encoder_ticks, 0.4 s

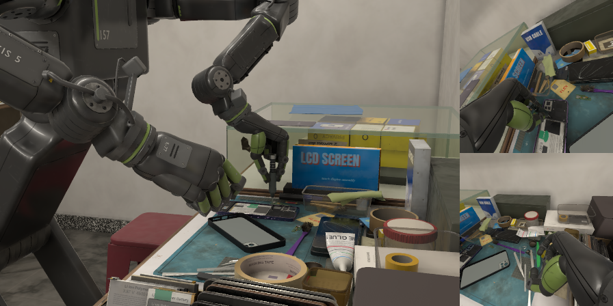R joints 107 86 -146 124 32 -6 91, 370 -243 135, 0 65 -76, 100 0 0, 16, tips 17 25 107, 17 69 108, 6 44 74, -10 40 66, -21 39 59. L joints 91 14 -130 121 -135 91 -23, 386 93 84, 10 -3 -99, -82 -57 -6, 1, tips 17 -34 124, 16 -56 126, 6 -45 62, -10 -44 55, -20 -38 54. Torso joints 448. Base. Camera 609 -901 349, -29 93 -21, 95 30 -1
3263,3023,384,3456,2415,1982,3081,16,17,25,107,17,69,108,6,44,74,-10,40,66,-21,39,59,3084,2204,571,3426,510,3081,1790,1,17,-34,124,16,-56,126,6,-45,62,-10,-44,55,-20,-38,54,448,0,0,2048

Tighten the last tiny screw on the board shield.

3259,3022,387,3455,2413,1982,3084,16,17,25,107,17,69,108,6,44,73,-10,40,66,-21,40,59,3119,2262,500,3481,341,2956,1650,0,18,-52,118,20,-36,118,6,-45,62,-10,-44,55,-20,-38,55,449,0,0,2048
